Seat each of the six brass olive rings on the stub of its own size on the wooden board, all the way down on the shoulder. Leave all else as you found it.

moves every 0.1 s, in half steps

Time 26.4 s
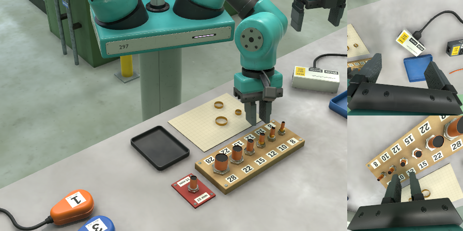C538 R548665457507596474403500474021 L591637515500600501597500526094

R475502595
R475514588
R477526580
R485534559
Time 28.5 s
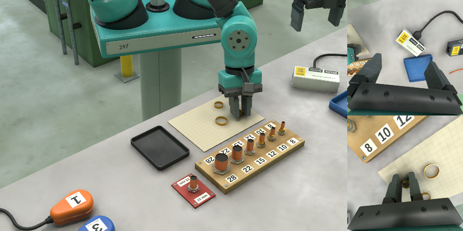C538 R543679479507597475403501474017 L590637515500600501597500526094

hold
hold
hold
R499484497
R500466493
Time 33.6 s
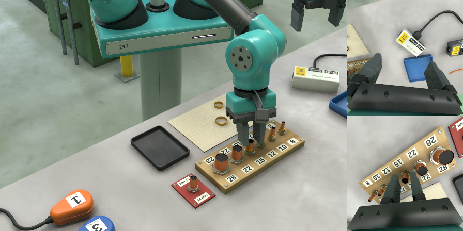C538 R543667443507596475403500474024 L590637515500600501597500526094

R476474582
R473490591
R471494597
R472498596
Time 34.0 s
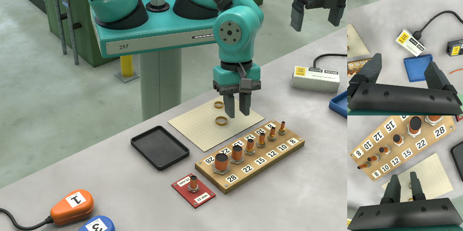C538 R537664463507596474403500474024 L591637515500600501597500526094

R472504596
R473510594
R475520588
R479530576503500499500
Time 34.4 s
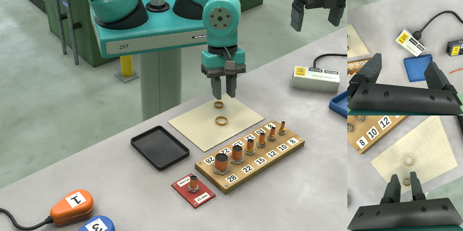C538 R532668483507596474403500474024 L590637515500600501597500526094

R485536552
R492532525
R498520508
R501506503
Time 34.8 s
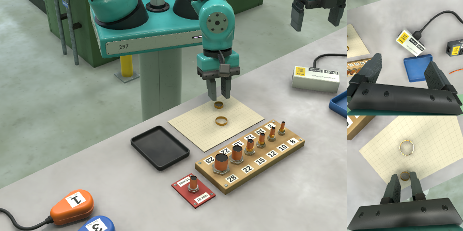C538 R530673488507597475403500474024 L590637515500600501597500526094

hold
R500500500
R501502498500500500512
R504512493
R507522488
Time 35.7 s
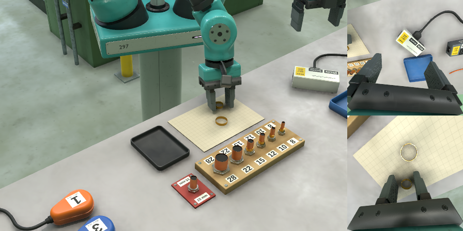C538 R532679486507597475403500475036 L590637515500600501597500526094

hold
hold
R500500500500500500464
hold
hold
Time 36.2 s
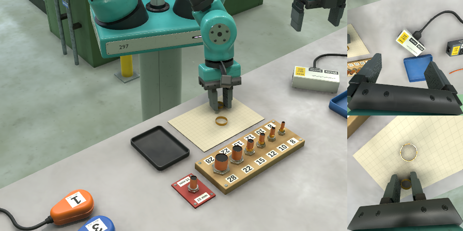C538 R532679486507597475403500475024 L590637515500600501597500526094

hold
hold
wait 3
R499484497
R501464491
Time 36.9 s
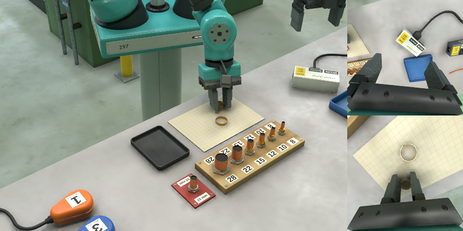C538 R532678486507597475403500474023 L591637515500600501597500526094

R502446473
R506436452
R508446430
R509464412
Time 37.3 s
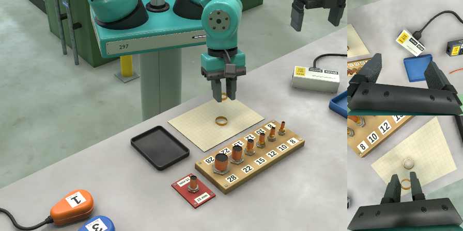C538 R533666476507597475403501474023 L590637515500600501597500526094

R510480399
R511490397
R510498399
R509500396497500501500
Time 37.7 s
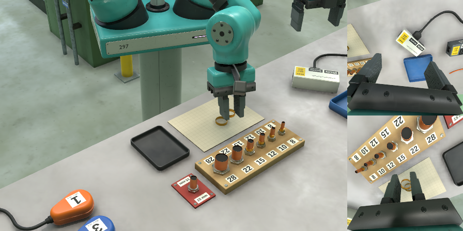C538 R535663454507597476403501474023 L591637515500600501597500526094

R509504400
R510506410
R507508431
R505508454
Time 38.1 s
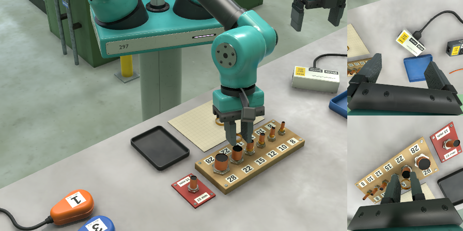C538 R536664435507597475403500474023 L591637515500600501597500526094

R502506478
R501506494
R501504498
hold
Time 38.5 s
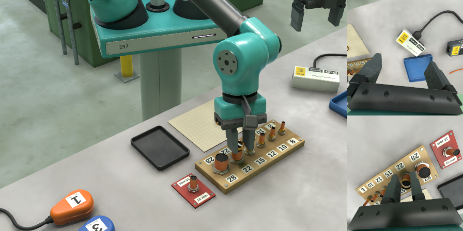C538 R537665432507597475403500474023 L591637515500600501597500526094

hold
hold
R500504500
R500508500
R500510500
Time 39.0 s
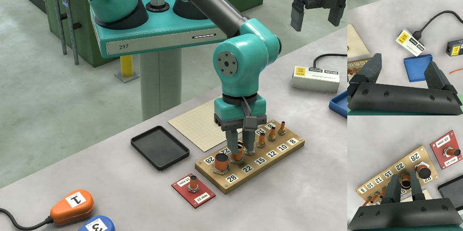C538 R537666432507597475403500474023 L591637515500600501597500526094

R500508500
R499506502
R498506503
hold
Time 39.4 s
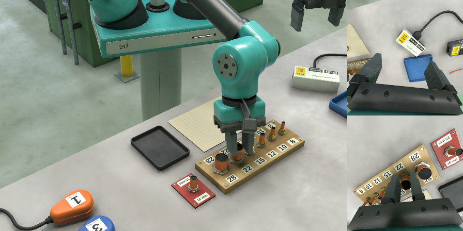C538 R537667432507597475403500474023 L590637515500600501597500526094

R501502498
R501502498
R500504500
R500506500
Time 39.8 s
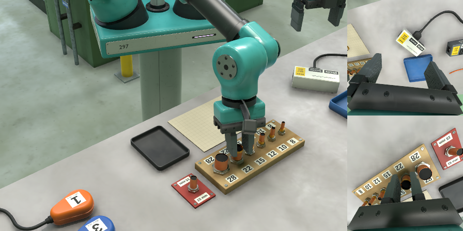C538 R537667432507597475403500474023 L590637515500600501597500526094

R500508500
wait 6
R500508500
hold
hold
R500504500
R500498500
R499492502
R499488502
R500482500
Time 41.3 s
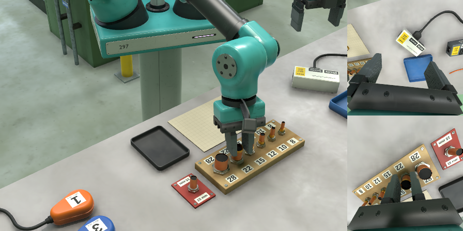C538 R537666432507596474403500474023 L590637515500600501597500526094

R500488500
R500494500
hold
hold
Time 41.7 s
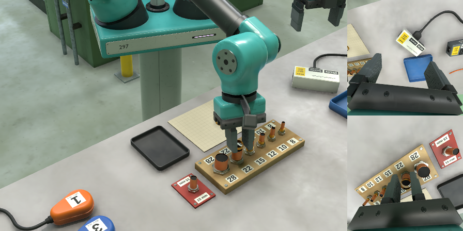C538 R537665432507597475403500474023 L590637515500600501597500526094

hold
R501502498492500498500
R501502498483500497500
R500504500488500497500
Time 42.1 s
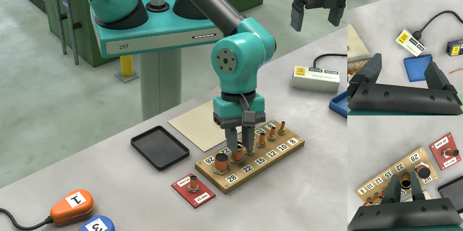C538 R537665432508594468403499474023 L590637515500600501597500526094

R500506500
R500510500
R499508502
R499506502
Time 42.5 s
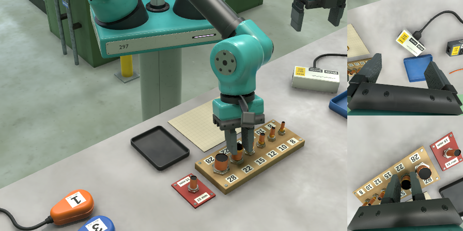C538 R537667432509594467403500474023 L590637515500600501597500526094

R500504504
R500502500
R501502498500500500500
R500502500
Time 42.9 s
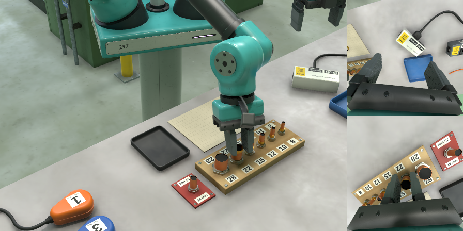C538 R537667432508594467403500474023 L590637515500600501597500526094

R499504502
R499506502
R500508500
hold
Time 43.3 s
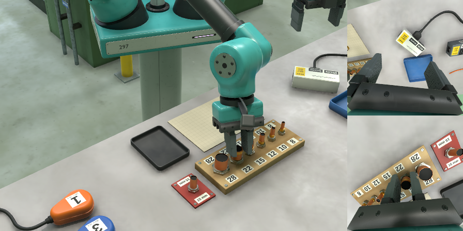C538 R537668432508594467403500474023 L591637515500600501597500526094

hold
hold
R500504500
R500510500
R500516500
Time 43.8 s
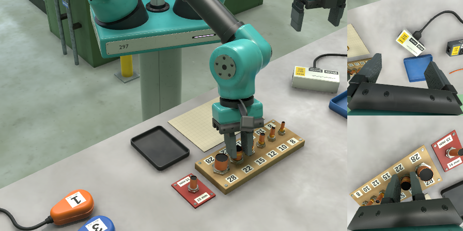C538 R537670432509594467403500474023 L590637515500600501597500526094

R500518500
R500516500
R500512500
hold
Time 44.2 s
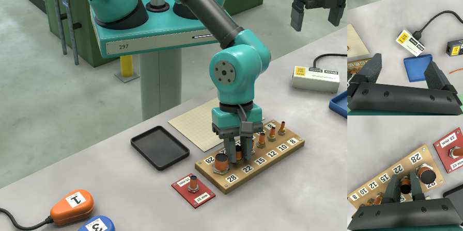C538 R537672432509594467403500474023 L590637515500600501597500526094

hold
R500506500500500500510
R500506500500500500508
hold
hold
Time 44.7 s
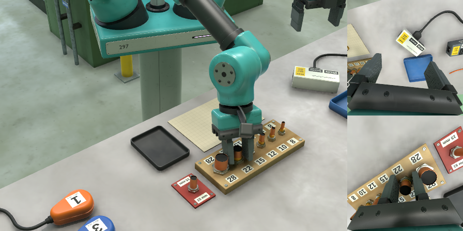C538 R537673432509594467403500474031 L590637515500600501597500526094

R500490500
R500476500
R498464515
R494464545502500501500
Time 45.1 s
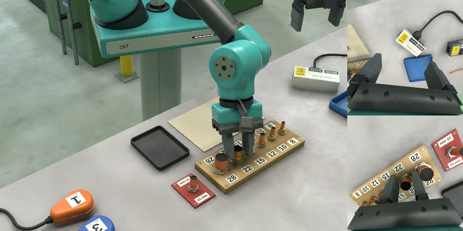C538 R536669434509594467403500474031 L591637515500600501597500526094

R490470571504500500500
R488482589506500501500
R487494598508500502500
R486504599508500502500
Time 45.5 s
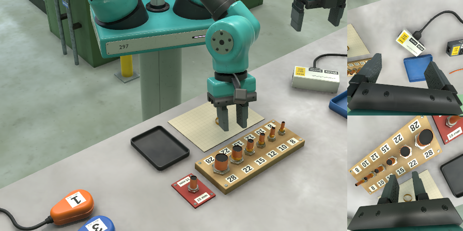C538 R534664452508595470403500474031 L591637515500600501597500526094

R486514597506500501500
R489524587506500501500
R491532565506500501500
R494536536
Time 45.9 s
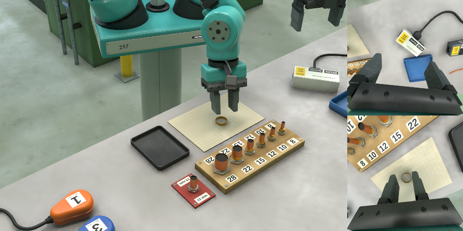C538 R532669470507596474403500474031 L591637515500600501597500526094

R498528515
hold
hold
hold
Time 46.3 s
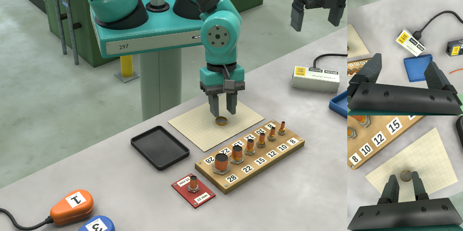C538 R531673472507597475403500474031 L590637515500600501597500526094

R502514492500500500511
R504526486
R502530489
R501524494
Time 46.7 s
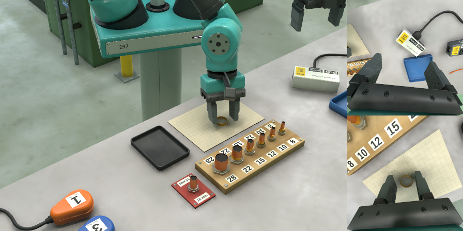C538 R532677470506597475403500474042 L590637515500600501597500526094

hold
R501504498
R500500500
hold
R500500500500500500460
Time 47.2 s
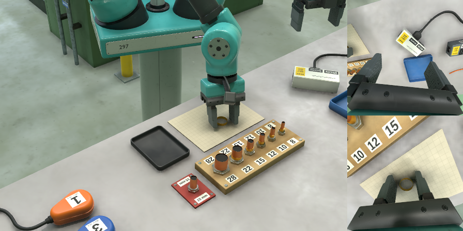C538 R532679470507597475403500474042 L590637515500600501597500526094

R500500500500500500460
R500500500500500500460
hold
hold
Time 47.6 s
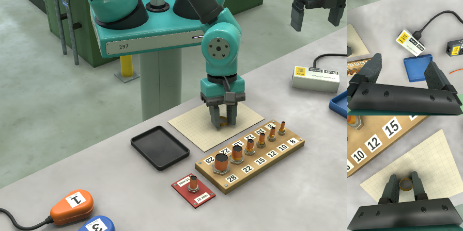C538 R532679470507596475403500474029 L590637515500600501597500526094

hold
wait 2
R499482497
R500462493
R498442473
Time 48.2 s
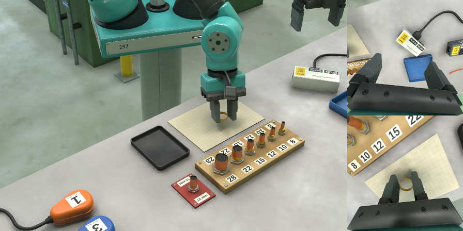C538 R532673468507597475403500474029 L590637515500600501597500526094

R495434450
R494446426
R492464406
R491484396
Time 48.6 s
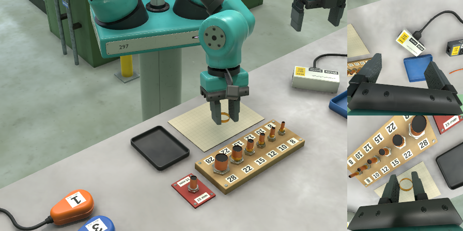C538 R530663451507597475403500474029 L590637515500600501597500526094

R490496393
R490504400
R492504406
R494506426
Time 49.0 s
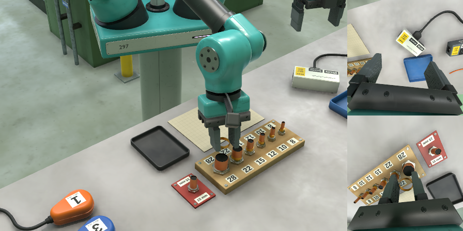C538 R528663430507597476403500474029 L591637515500600501597500526094

R495508450
R498508473
R501506491
R501504498
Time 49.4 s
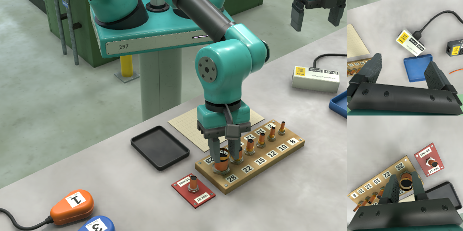C538 R528664425507597475403500474029 L591637515500600501597500526094

hold
R500500500
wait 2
R500504500
R500510500
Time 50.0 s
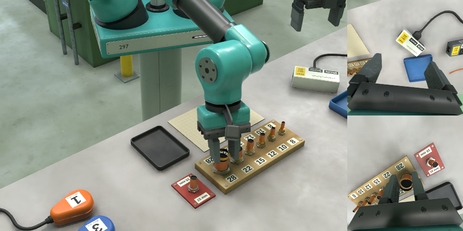C538 R528665425507597475403500474029 L591637515500600501597500526094

R500512500
R498508499
R498504503
R499504506
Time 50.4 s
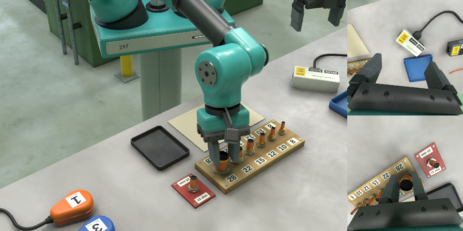C538 R528667425507597475403500474029 L591637515500600501597500526094

R499502502
R499502497
R500502500
R499502502
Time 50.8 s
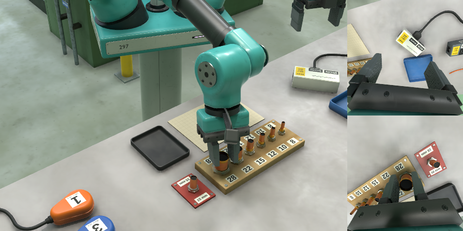C538 R528667425507597475403500474029 L591637515500600501597500526094

R500502500
R499504497
R501504498
R499504502
